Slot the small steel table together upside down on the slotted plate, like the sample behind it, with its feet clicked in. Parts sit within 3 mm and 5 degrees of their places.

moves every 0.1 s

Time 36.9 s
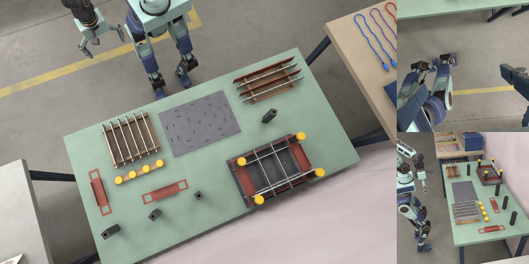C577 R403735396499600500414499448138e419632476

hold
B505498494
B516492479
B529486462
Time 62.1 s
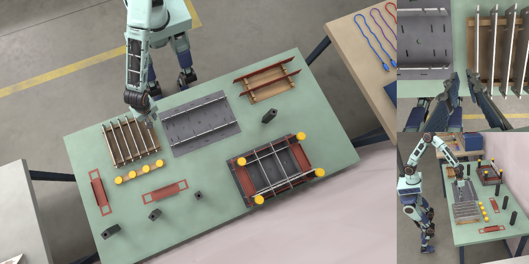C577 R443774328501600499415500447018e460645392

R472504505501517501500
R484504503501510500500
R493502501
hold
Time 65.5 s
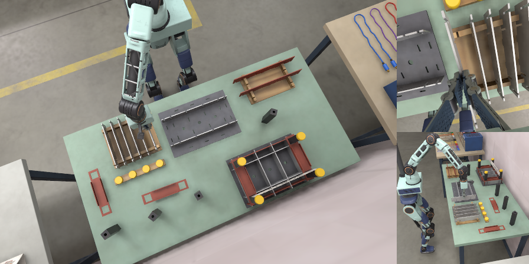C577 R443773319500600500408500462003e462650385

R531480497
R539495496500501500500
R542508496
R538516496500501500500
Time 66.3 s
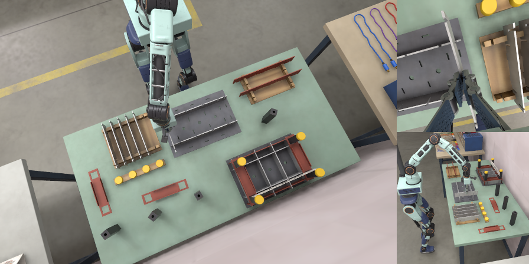C577 R464779316500600500407500464003e473654385

R500498500
hold
hold
R499500500
R499501500
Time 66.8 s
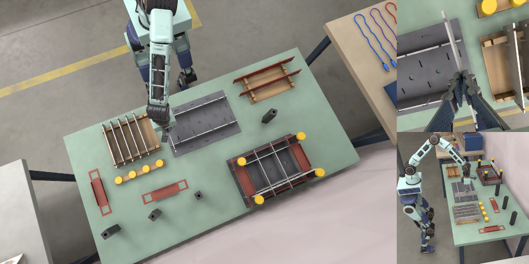C577 R464779316500600500407500464003e472654385

R500504500
R500506500
R500508500
R500510500
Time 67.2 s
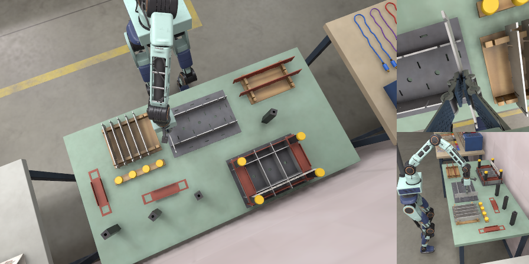C577 R464782316500600500407500464003e473655384

R500512501
R500513500
R500511500
R500507500
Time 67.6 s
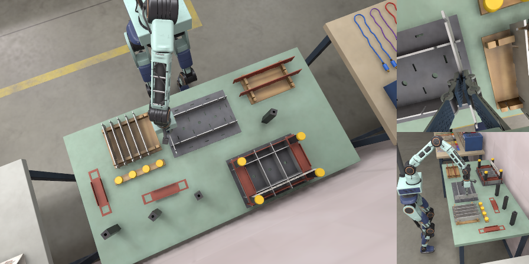C577 R464788316500600500407500464003e473658381

R500502500
hold
R500499501
hold
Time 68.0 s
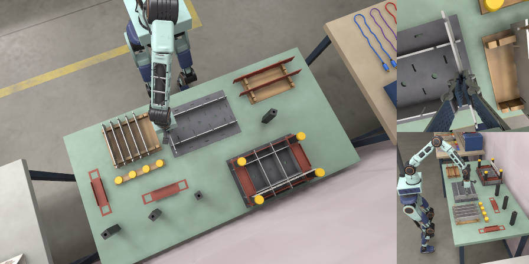C577 R464789316500600500407500464003e473658381

R500499500
R500503500
R500507500
R500508500
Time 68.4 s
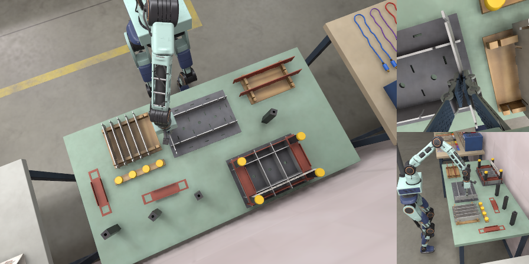C577 R464791316500600500407500464003e473659380

R500507500
R500505500
R500504500
hold
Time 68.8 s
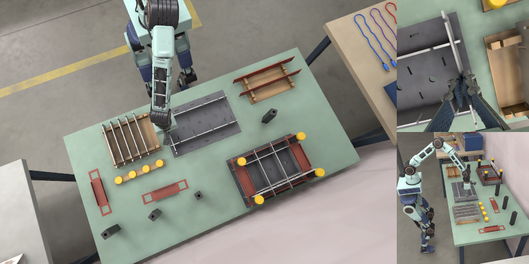C577 R464794316500600500407500464003e473661378

R500500500
hold
hold
R500501501500500500512
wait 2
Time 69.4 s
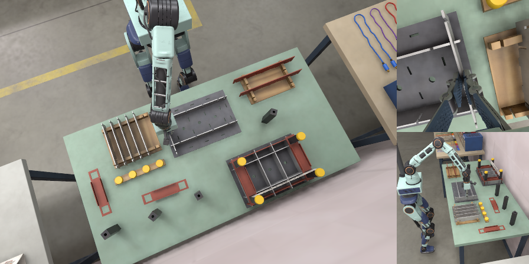C577 R464794316500600500407500464012e473661378

R500500500
hold
hold
R500495500
R500486500
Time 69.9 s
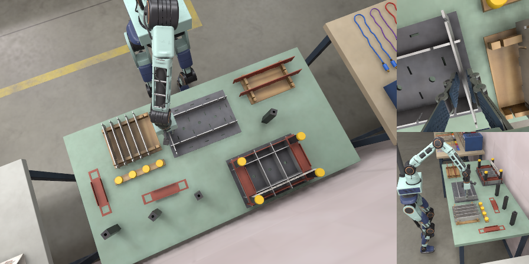C577 R464793316500600500407500464018e473661379

R498476500e501488511
R496468501e500484515
R487469504
R471476508
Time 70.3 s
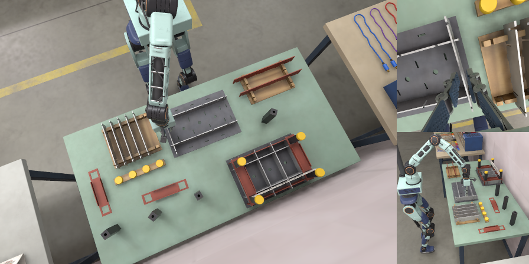C577 R462781317500600500407499464018e472654385

R457485511500499500500
R447492513
R445497514501499500500
R447498513501499500500
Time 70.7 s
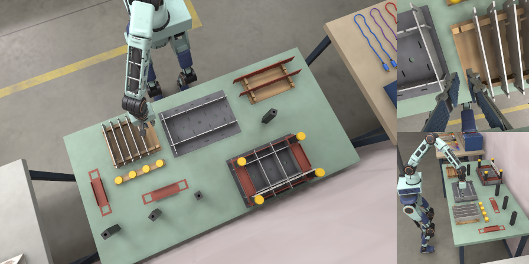C577 R440776323500600500407500463018e461649387

R456499511500499500500
R469499507
R483499504
R493499502
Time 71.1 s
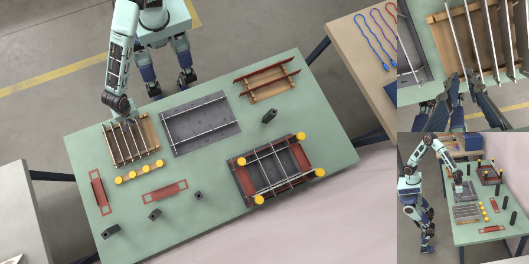C577 R426776327501600500408500462018e453648388

hold
hold
hold
hold
R503503494
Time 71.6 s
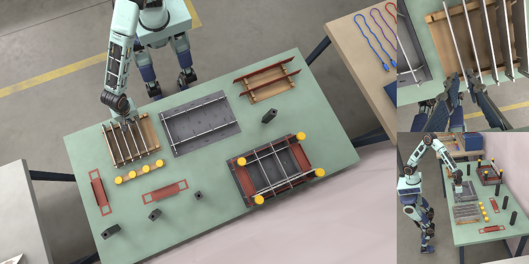C577 R425776327500600500408500462018e453648388

R506507488
R509514480
R510519476
R508524480
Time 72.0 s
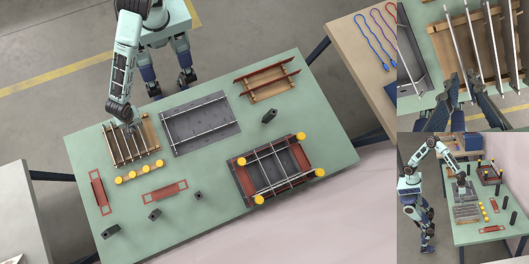C577 R428781319500600500408500462018e454654381

R506526487
R503523493e503516487
R501517498
R500509500
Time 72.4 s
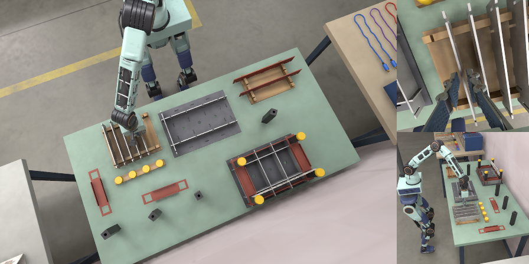C577 R430791315500600500408500462018e455661375

hold
hold
R500500500500500500482
hold
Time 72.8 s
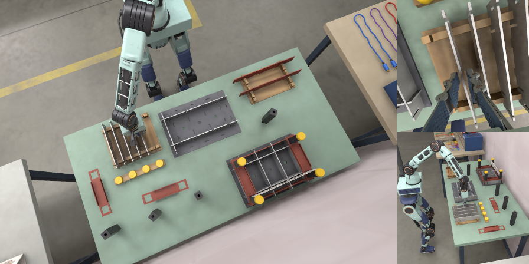C577 R430792315500600500408500462016e455661375

hold
hold
hold
hold
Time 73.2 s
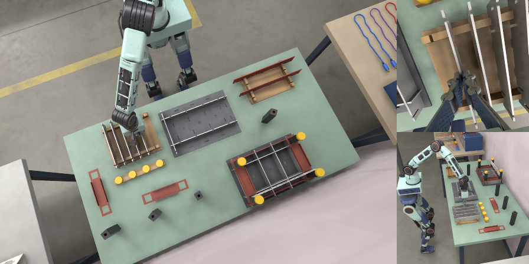C577 R430792315500600500408500462003e455661375

hold
hold
R500490500
R500480500
R504469500
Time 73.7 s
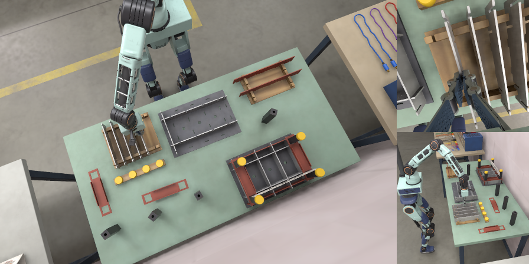C577 R430786315500600500408500462003e455659377

R510462502
R525460503
R540464505500501500500
R551472506
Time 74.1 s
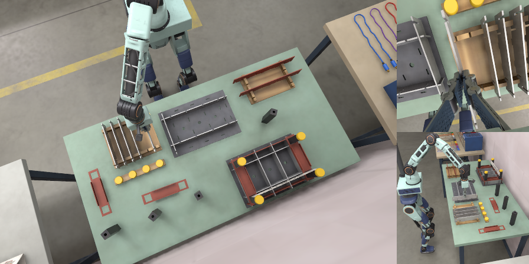C577 R443770317500600499407499463003e461650386

R555480506
R555490506
R552501506501501499500
R541515505
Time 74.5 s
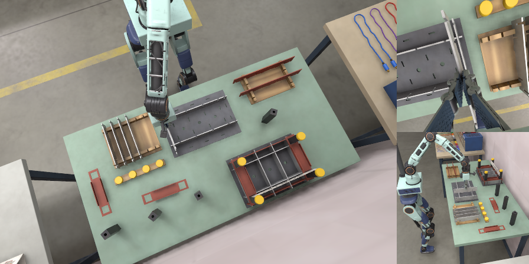C577 R467768319500600500407500463003e471648392

R528524503e517511494
R515525502
R505521501
R500511500499500500500
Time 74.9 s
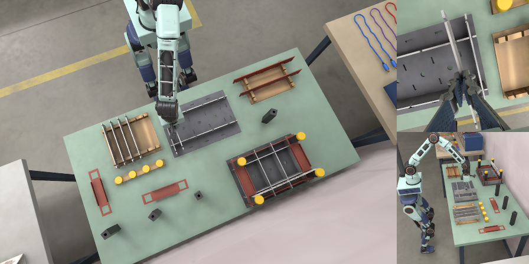C577 R472779320500600500407500464003e476652388

hold
hold
R500500501
R500502500
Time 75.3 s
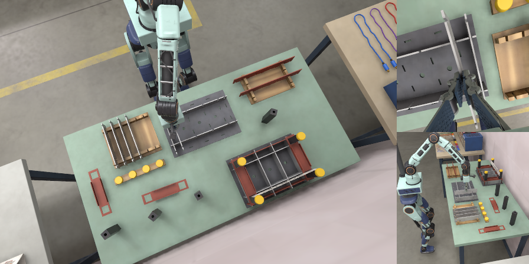C577 R473779320500600500407500464003e476653388

R500504500
R500506500
R500508500
R499510500
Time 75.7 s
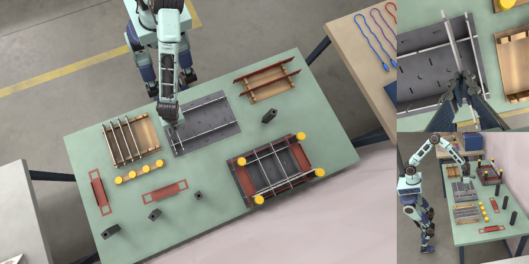C577 R473783319500600500407500463003e477654386

R499512500
R500513500
R500514500
R500513501
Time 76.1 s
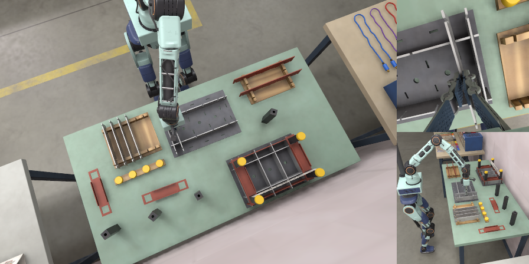C577 R472789319500600500407500464003e477657383

R500512500
R500509500
R500506500
R500505501
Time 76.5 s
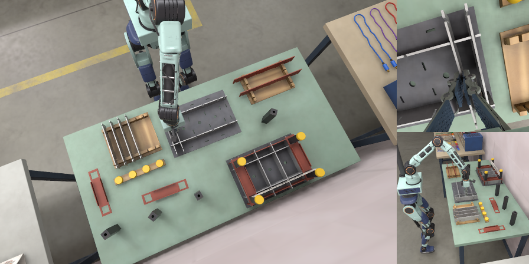C577 R472793320500600500407500464003e477660381

R500502500
hold
hold
R500501500500500500512
hold
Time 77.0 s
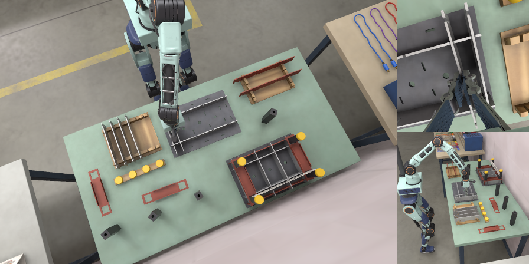C577 R472794320500600500407500464007e477660381

R500500500
hold
R500495500
R500486500
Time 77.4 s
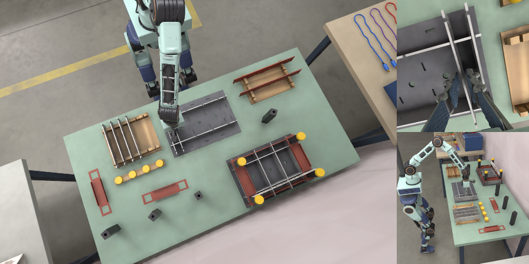C577 R472793319500600500407500464018e477660381

R498475501
R495467501
R483466501
R467471502
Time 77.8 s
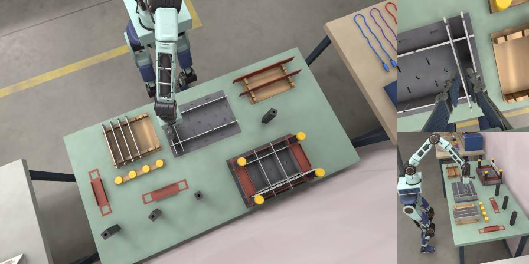C577 R469780320500600499407500464018e474652387

R452479502501499500500
R442486502
R438493503e474496498
R438498503500499500500e475500495
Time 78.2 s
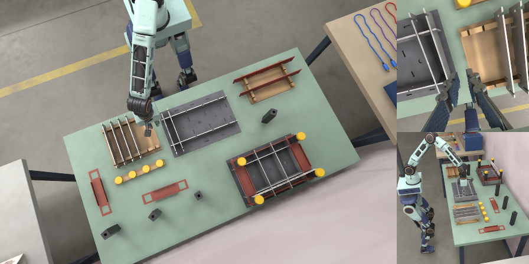C577 R445773321500600500407500463018e463648388

R440501502
R443504502
R452506502
R467505502
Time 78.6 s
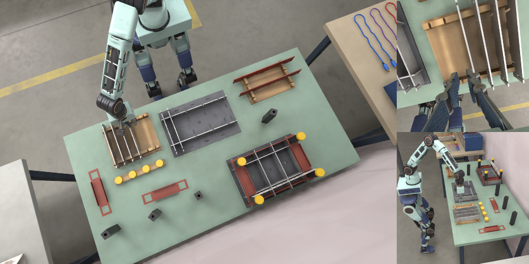C577 R421775323501600500407501462018e451650385

R482503501
R493502501
R499501500500499501500
hold
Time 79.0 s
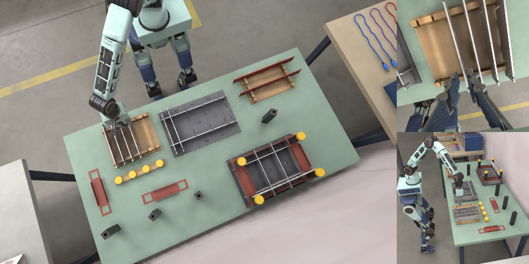C577 R416776323500600500408500462018e449651384

hold
R503503494
R506507487
R509513480
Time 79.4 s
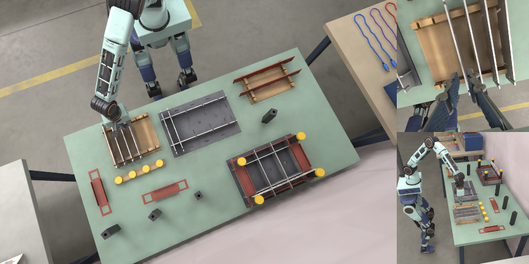C577 R417777321500600500408500461018e449653382

R510518476
R509524480
R506527487
R502523493
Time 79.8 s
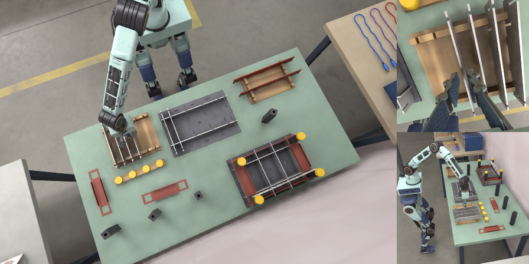C577 R421787312500600501408500461018e450662374

R501517498
R500508500
hold
hold
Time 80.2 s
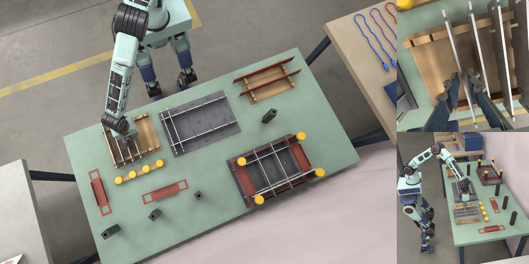C577 R421792312500600500408500461018e449664373

R500500500500500500482
hold
hold
hold
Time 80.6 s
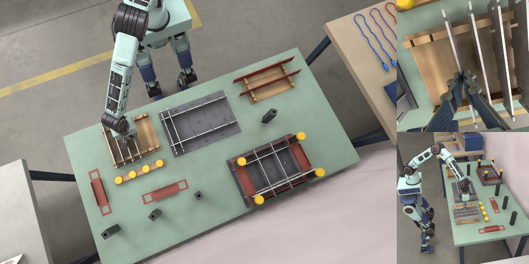C577 R421792312500600500408500461004e449664373

hold
hold
hold
hold
R500491500
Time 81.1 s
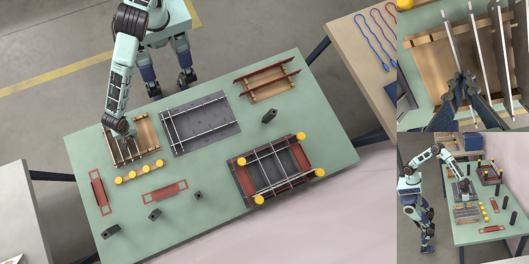C577 R421792312500600500408500461003e449664373

R500480500
R504469501
R510462502
R525462506500501500500e518478519
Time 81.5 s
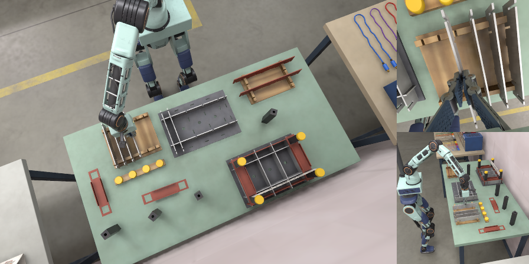C577 R423780312500600500408500461003e451658378

R540467510
R551473512
R554479513
R557484513
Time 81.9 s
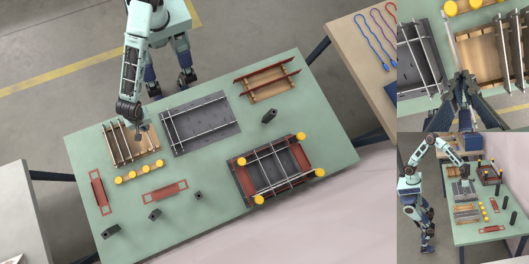C577 R443768317499600499407499462003e462648388

R559488514
R560492514501501499500
R559497514
R558504514e526500511
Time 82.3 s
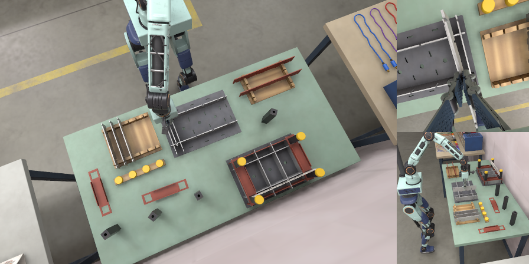C577 R470765322500600500407500463003e472645395

R555510514
R547518512
R534524508500501500500
R519525504
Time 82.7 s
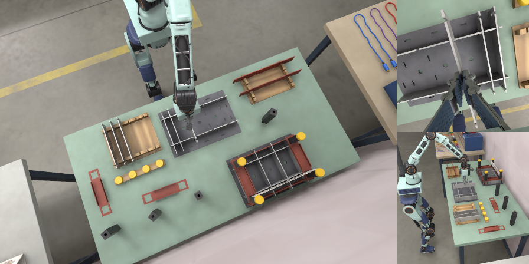C577 R490773327499600500407499464003e483648396

R508520501
R502511500
hold
hold
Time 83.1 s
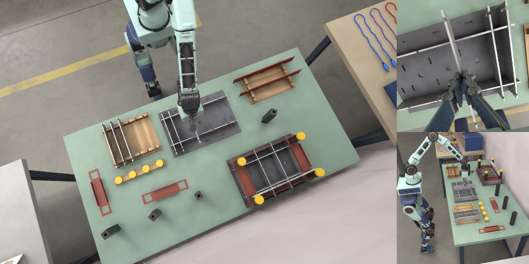C577 R492779327500600500407500464003e485651394

hold
R499500500500500499500
R499502500
R500504500
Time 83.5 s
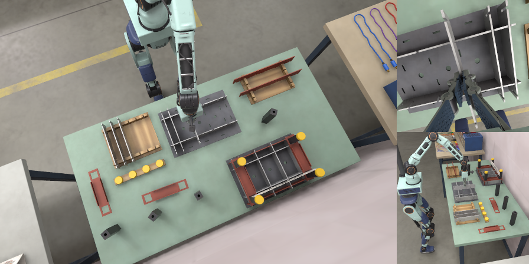C577 R492780327501600500407501464003e484651393

R500505500
R500508500
R500510500
R500512500
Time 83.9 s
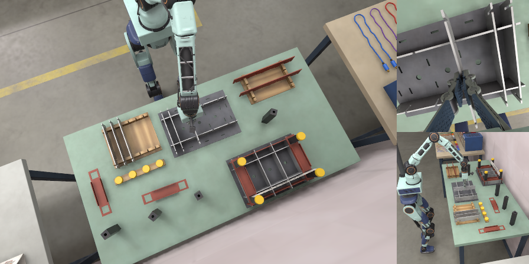C577 R492784327501600500407501464003e485653392

R500513500
R500514500
R500514500
R500511500
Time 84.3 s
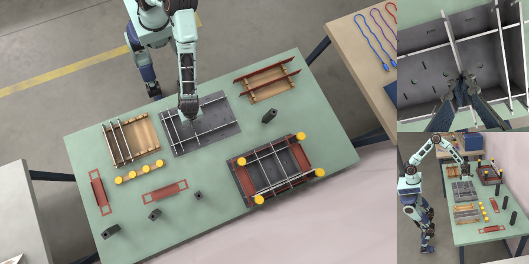C577 R492791327501600500407501464003e486657388

R500508501
R500506500
R500505500
hold
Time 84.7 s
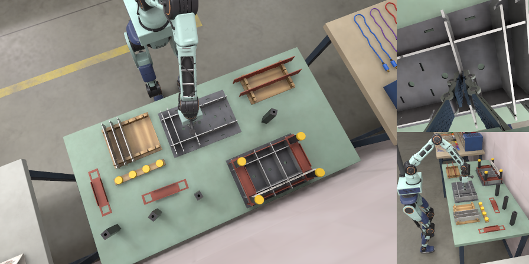C577 R492794327501600500407501464003e486659387

hold
hold
R499500500500500500512
hold
hold
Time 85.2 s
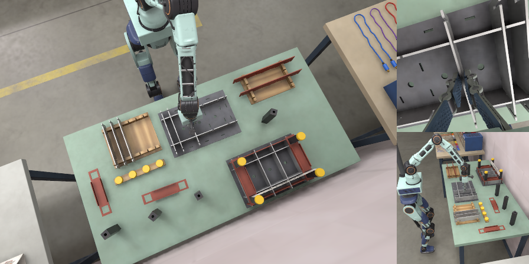C577 R492794327501600500407501464014e486659387

hold
R500499500
R500491500
R500480500
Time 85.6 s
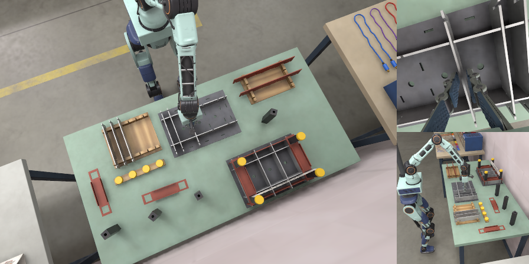C577 R492792327501600500407501464018e486658387

R497470500
R491465500
R475469498
R458477495
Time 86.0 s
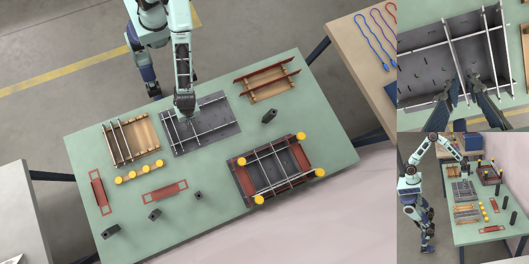C577 R487778327501600500407500464018e481650393

R446487494501499500500
R439493493e475496495
R437497493e476499492
R437500493
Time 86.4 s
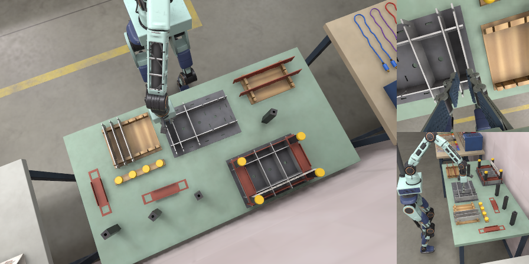C577 R461774324501600500407501463018e470648391

R438502493499499501500
R438503493
R438502494
R439503494
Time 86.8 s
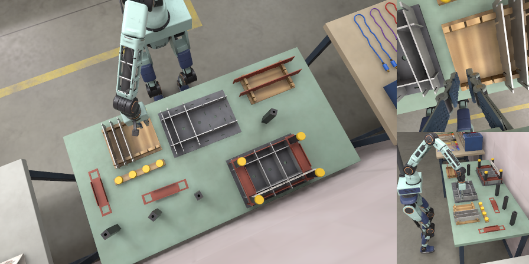C577 R433775322501600500407500462018e457649386

R441502493
R445501493
R459500496500499501500
R473499497
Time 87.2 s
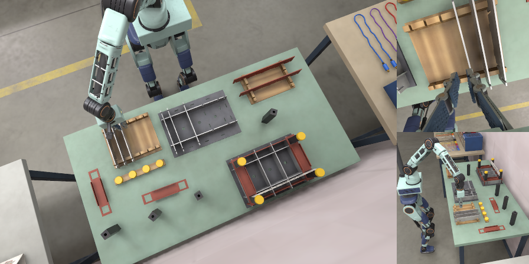C577 R410776320501600500408501462018e445653382

R488499499
R497500500
hold
hold
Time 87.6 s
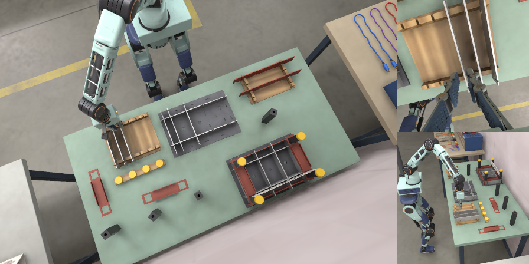C577 R407776320500600500408500461018e443654381

R502503494
R505507487
R509513480
R511519476e506522482
